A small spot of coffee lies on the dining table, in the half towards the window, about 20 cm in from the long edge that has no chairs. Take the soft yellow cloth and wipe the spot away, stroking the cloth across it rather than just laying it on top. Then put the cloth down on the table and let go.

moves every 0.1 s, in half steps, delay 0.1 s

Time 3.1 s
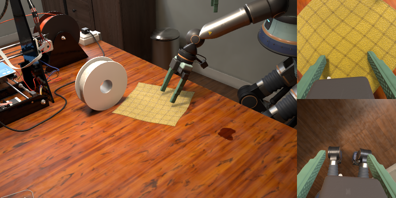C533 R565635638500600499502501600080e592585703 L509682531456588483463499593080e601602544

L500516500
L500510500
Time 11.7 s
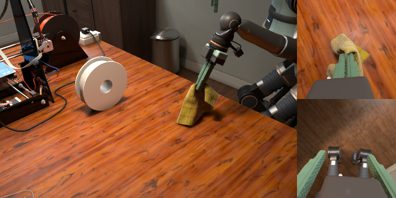C533 R565635638500600499502501600080e592585703 L532655508457588482462501593002e620637528

L488486535
L495496514
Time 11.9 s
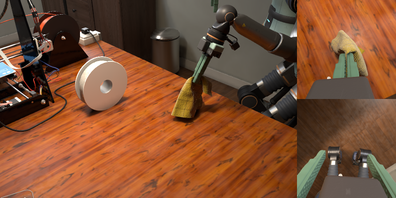C533 R565635638500600499502501600080e592585703 L531654512457588482462501593002e618637529

hold
hold
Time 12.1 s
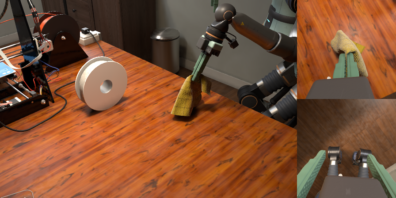C533 R565635638500600499502501600080e592585703 L531654513457588482462501593002e618637529

L500500500
hold
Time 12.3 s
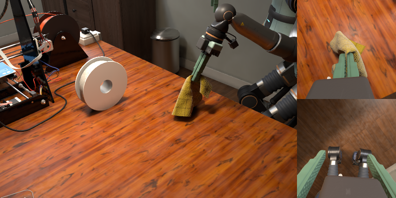C533 R565635638500600499502501600080e592585703 L531654513457588482463500593002e618637529

hold
hold
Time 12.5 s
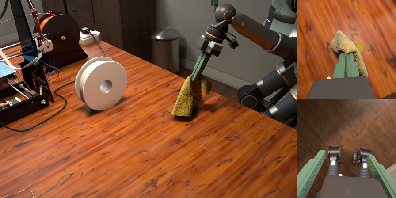C533 R565635638500600499502501600080e592585703 L531654513457588482463500593002e618637529

hold
hold
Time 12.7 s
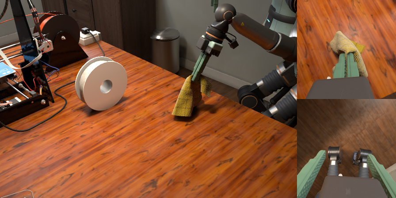C533 R565635638500600499502501600080e592585703 L531654513457588482463500593002e618637529

hold
hold
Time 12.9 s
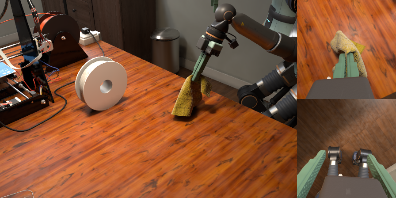C533 R565635638500600499502501600080e592585703 L531654513457588482463500593002e618637529

hold
hold
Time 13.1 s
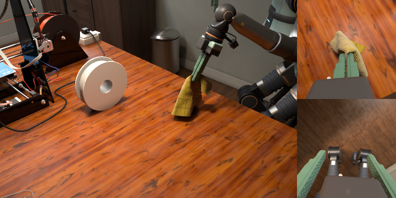C533 R565635638500600499502501600080e592585703 L531654513457588482463500593002e618637529

hold
hold
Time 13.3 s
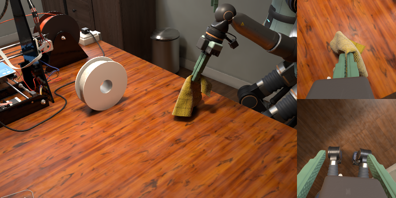C533 R565635638500600499502501600080e592585703 L531654513457588482463500593002e618637529

hold
hold
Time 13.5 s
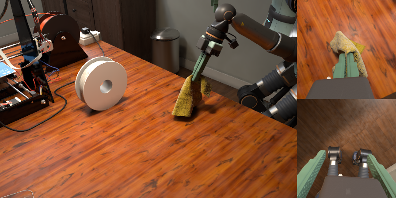C533 R565635638500600499502501600080e592585703 L531654513457588482463500593002e618637529

hold
hold
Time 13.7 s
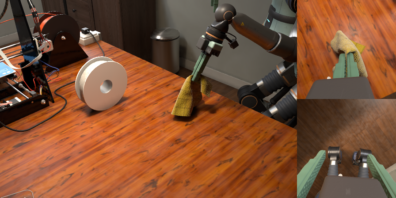C533 R565635638500600499502501600080e592585703 L531654513457588482463500593002e618637529

hold
hold
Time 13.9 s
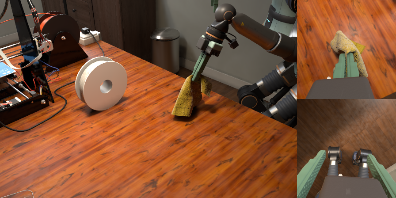C533 R565635638500600499502501600080e592585703 L531654513457588482463500593002e618637529

hold
hold
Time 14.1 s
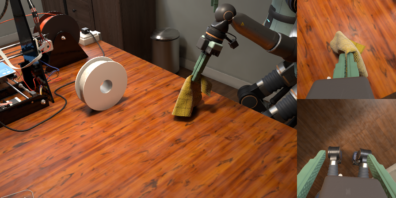C533 R565635638500600499502501600080e592585703 L531654513457588482463500593002e618637529

L509506479
L520516457
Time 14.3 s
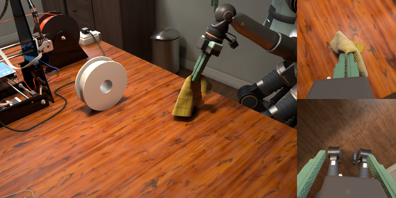C533 R565635638500600499502501600080e592585703 L531654511457588482462501593002e619637529

L531526436
L536534424
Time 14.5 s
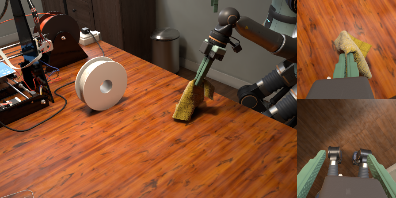C533 R565635638500600499502501600080e592585703 L535657504457588482463500593002e623637527

L540546422
L538562432
